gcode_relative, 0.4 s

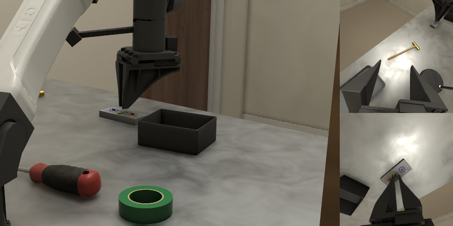R 453 -81 32, -1 2 -100, 38 93 2, 13. L 369 315 118, 58 -50 -65, -72 -68 -12, 75. Camera -179 -813 291, 69 67 -28, 70 -71 2

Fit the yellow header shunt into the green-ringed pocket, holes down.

T1 G91 G1 X-1.3 Y-2.4 Z-0.4 A-0.7 B0.3 C-0.2 S12.8
